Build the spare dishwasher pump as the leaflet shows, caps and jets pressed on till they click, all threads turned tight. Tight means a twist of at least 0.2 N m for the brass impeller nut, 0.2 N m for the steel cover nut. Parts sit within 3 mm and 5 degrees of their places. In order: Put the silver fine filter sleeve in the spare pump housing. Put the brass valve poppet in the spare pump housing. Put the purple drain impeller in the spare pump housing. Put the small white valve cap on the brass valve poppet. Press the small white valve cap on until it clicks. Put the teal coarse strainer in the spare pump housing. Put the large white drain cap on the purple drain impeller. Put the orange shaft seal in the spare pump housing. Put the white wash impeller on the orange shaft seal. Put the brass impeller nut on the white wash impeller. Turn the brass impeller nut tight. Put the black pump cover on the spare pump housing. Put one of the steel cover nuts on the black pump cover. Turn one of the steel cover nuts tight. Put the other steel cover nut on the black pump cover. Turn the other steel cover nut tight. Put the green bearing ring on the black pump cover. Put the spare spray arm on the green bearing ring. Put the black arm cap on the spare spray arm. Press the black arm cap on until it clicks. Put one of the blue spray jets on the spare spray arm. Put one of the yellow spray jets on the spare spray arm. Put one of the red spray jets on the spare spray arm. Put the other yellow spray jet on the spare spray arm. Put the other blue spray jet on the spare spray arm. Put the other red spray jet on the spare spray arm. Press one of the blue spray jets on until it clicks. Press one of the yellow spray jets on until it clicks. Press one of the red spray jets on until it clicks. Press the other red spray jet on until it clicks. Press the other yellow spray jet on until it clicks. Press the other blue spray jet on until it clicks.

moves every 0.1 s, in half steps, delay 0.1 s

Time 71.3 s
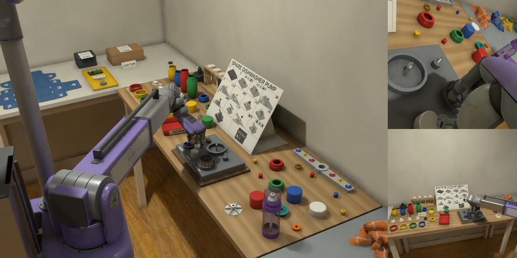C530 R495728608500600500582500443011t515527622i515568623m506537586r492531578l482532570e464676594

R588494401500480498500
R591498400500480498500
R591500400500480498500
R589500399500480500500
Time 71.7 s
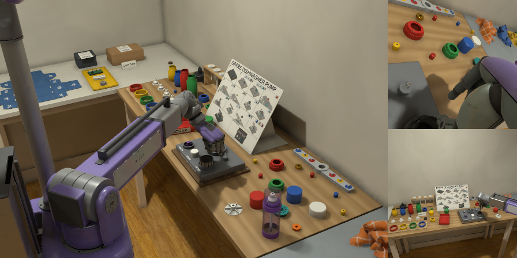C530 R513727588499600500590501456011t515527622i515568623m506537586r492531578l482532570e477676572

R589500399500480498500
R589498399500482498500
R591498398498480498500
R591498398498480498500
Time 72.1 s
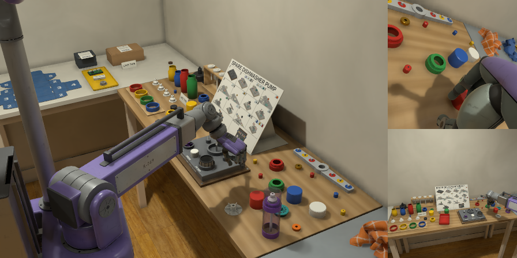C530 R531727568499600500595501468011t515527622i515568623m506537586r492531578l482532570e490676551

R591500400500480498500
R591504398500480498500
R588512403500482498500
R577530413500482498500
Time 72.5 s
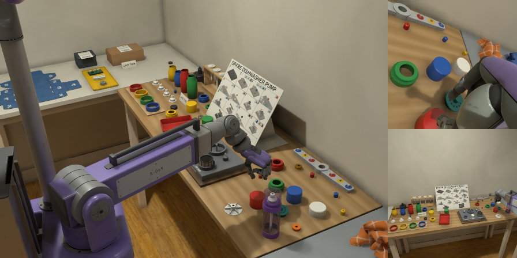C530 R550727548499600500598501483011t515527622i515568623m506537586r492531578l482532570e504677531

R563548430500486498500
R538554457500492498500
R515548481
R501530496
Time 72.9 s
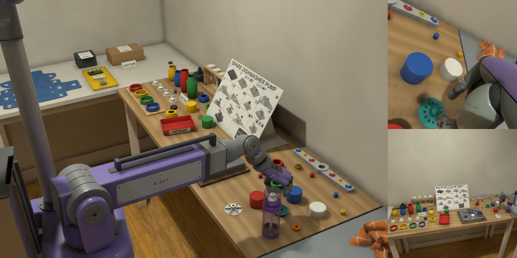C530 R560737536500600501600500491011t515527622i515568623m506537586r492531578l482532570e511685522

R498512500498500500500
hold
hold
R505512497
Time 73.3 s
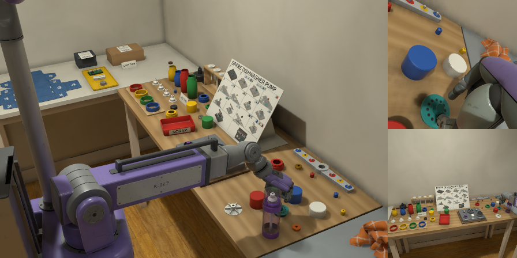C530 R560739536500600500600500491011t515527622i515568623m506537586r492531578l482532570e511686522

R507528497t500501500i500498500
R507536497t500504500i501495499
R502532498
R500516498t500504500
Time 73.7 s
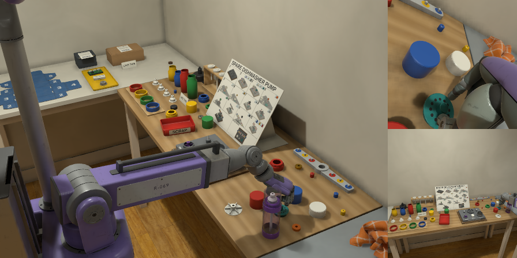C530 R562745536500600500600500491007t515529622i516565622m506537586r492531578l482532570e512691522

Rt500504500i500502500
Rt500504500i499503501
Rt500504500
Rt500504500
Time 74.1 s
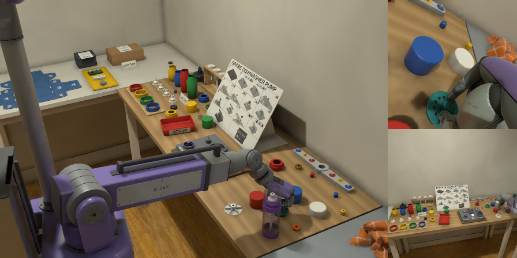C530 R562746536500600500600500491003t515533622i516566623m506537586r492531578l482532570e512692522

Ri500497499
Rt500503500i501495499
Rt499503500i500497500
Rt500503499i500501500
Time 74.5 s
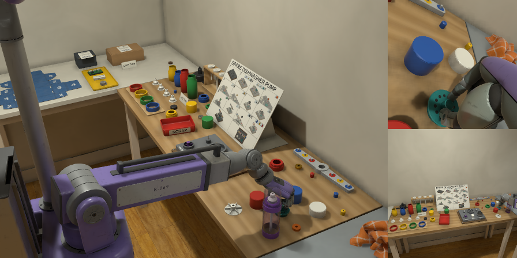C530 R562746536500600500600500491000t515536622i516564622m506537586r492531578l482532570e512692522

Rt501507497i501496499m500498497r500499497l501500498
Rt502509496i502490498m500498496r500499496l502499496
Rm500498496r500499496
Rt501508497m500498496r500499496l502499496
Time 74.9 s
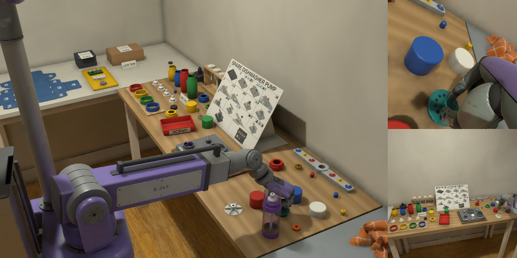C530 R562746536500600500600500491000t516538621i516565622m506535584r492531576l483532567e512692522

R498486500t501512495i501487497m500498496r500499496l501499496
R498462502t501513495i501486497m500499496r500499496l501499496
R486438515m500499496r500499496l501499496
R471422538i502485496m501499496r500499496l501500497
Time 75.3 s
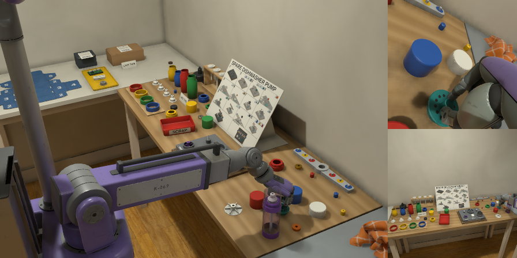C530 R561742536500600500600500491000t515538621i515564622m506533579r492529571l483530562e511687523

R452424565500502500500t502516494i502485496m501499496r500499496l501500497
R440434583m500499496r500499496
R430448591500502500500m500499496r500499496l500501498
R425460594502502500500
